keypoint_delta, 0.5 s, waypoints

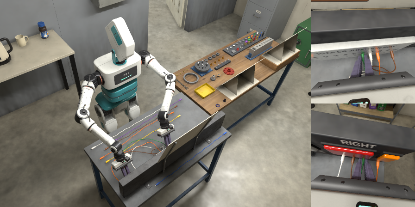R -106 1661 832, 31 87 -38, -77 -1 -64, 11. L 173 1660 1085, 22 86 -46, -77 -14 -63, 10. Base. Camera 1716, 3 74 68, 100 -4 0

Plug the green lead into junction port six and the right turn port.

R498501500515498510492499491 L499500501489496489513500508 B500500500
